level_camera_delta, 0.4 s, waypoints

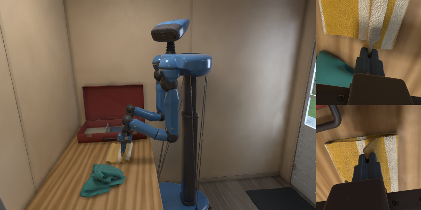R -270 690 1565, -20 98 -2, 98 20 3, 4. L -257 694 1302, -19 98 -3, 98 19 3, 4. Base. Camera 785, -1 27 96, 100 2 0

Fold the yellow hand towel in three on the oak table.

R467518499501500488496 L468518499501500488496
